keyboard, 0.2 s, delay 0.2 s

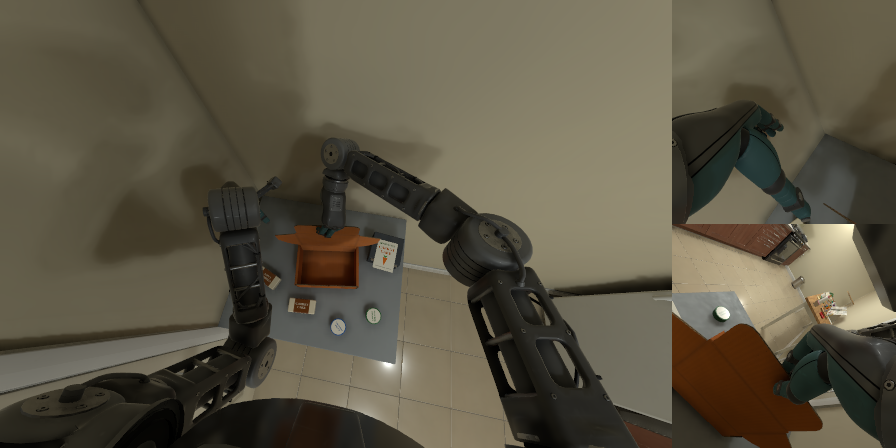R -25 617 228, -33 94 -9, 14 -5 -99, 0, tips 16 39 124, 22 52 126, 4 51 125, -13 49 122. L -225 532 256, 7 99 9, 77 0 -64, 96, tips 15 12 123, 21 -106 124, 4 -106 125, -13 -107 122. Base. Head 10 69. Camera 911, 0 93 36, 100 0 0

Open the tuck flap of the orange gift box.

R> z13 thumb 0 -7 0 index 0 7 -1 middle 0 8 0 ring 0 6 0
